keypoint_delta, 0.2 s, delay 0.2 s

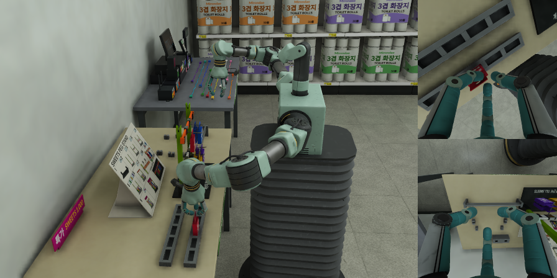R 30 738 2084, -5 100 -4, -58 -6 -82, 44, tips 0 -30 147, 26 15 147, -26 15 146. L -84 943 1305, 3 95 31, 10 -31 95, 16, tips 0 16 147, 14 -8 147, -14 -8 146. Base. Camera 1052, -1 44 90, 100 3 0

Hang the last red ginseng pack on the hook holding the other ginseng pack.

R500500500503500503498499496i500500500m500500500 L500505500499502497500500505t500501500i499501500m501500500 B500500500
